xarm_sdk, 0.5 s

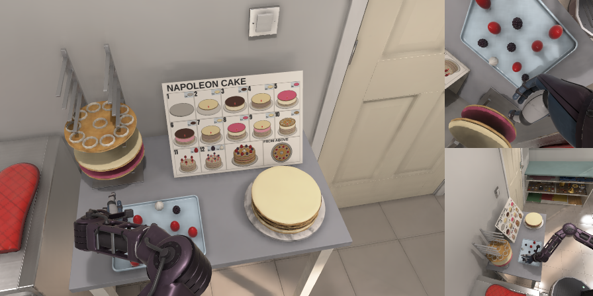R 633 -25 913, 97 19 -16, -16 -3 -99, 20, tips 12 23 104, 20 55 105, 5 56 105, -8 34 55, -18 33 50. Base. Camera 140 -344 1721, 65 4 -76, 5 -100 -1
arm.set_servo_cartesian([632.6, -24.7, 913.3, -99.4, -0.2, -78.9])
arm.set_gripper_position(206)
arm.move_thumb(12.3, 23.1, 104.3)
arm.move_index(20.1, 54.9, 104.8)
arm.move_middle(5.0, 55.6, 105.2)
arm.move_ring(-8.4, 33.7, 55.4)
arm.move_little(-17.9, 32.8, 50.1)
base.move(0.0, 0.0, 0.0)

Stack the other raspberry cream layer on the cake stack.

arm.set_servo_cartesian([682.2, 4.0, 892.8, -98.0, 0.0, -77.0])
arm.set_gripper_position(207)
arm.move_thumb(12.5, 23.9, 104.3)
arm.move_index(20.2, 55.0, 104.7)
arm.move_middle(5.0, 55.5, 105.3)
arm.move_ring(-8.4, 33.8, 55.6)
arm.move_little(-17.7, 32.8, 50.1)
base.move(0.0, -0.1, 0.0)
